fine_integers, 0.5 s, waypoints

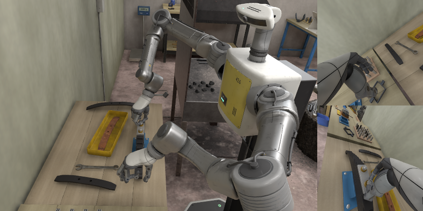R 459 -258 149, 0 -2 -100, 80 60 -1, 5, tips 17 36 123, 19 67 124, 6 47 80, -11 43 71. L 541 194 234, 0 0 -100, -98 18 0, 50, tips 13 -17 134, 26 -84 135, 7 -84 135, -11 -44 72. Base. Camera 624 849 939, -19 -83 -52, -98 19 5
45932,-25838,14872,13935,28061,-274,498,1721,3587,12260,1853,6728,12447,647,4682,8012,-1074,4347,7096,54107,19363,23385,-20129,24115,4,5048,1314,-1726,13371,2599,-8378,13540,736,-8412,13540,-1079,-4377,7161,0,0,0

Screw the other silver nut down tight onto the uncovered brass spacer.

46030,-25700,14982,17651,25996,-52,0,1823,4878,11809,2056,5506,11873,646,4695,7626,-1074,4347,6846,54174,19457,23334,-20135,24114,12,5047,1252,-1664,13377,2617,-8443,13537,725,-8481,13536,-1077,-4380,7154,6,2,-5
